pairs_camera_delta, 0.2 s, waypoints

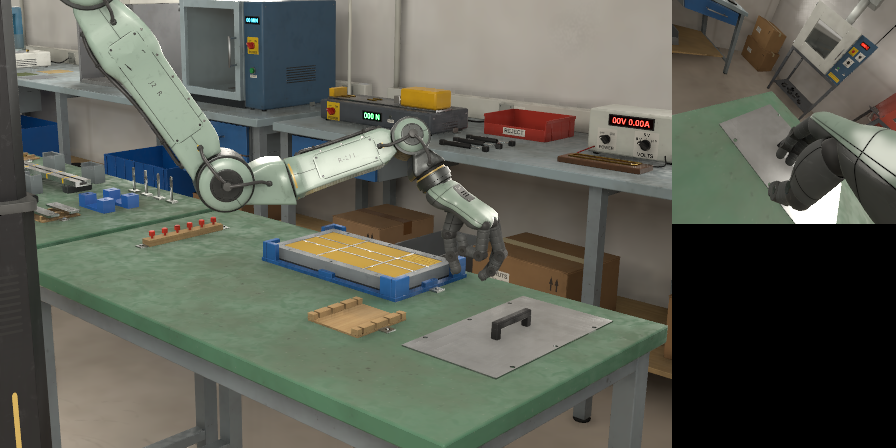R 247 79 1773, -1 97 26, 89 13 -43, 36, tips 19 28 149, 31 84 150, 8 84 150, -13 48 80. Base. Camera 624, 0 -97 -26

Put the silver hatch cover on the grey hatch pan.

position x=+38 y=+14 z=-48 rotation rx=-0.5 ry=+9.8 rz=+2.1 grip=-1 thumb thumb_x=+0 thumb_y=+0 thumb_z=+0 index index_x=+0 index_y=+0 index_z=+0 middle middle_x=+0 middle_y=+0 middle_z=-1 ring ring_x=+0 ring_y=+1 ring_z=+0
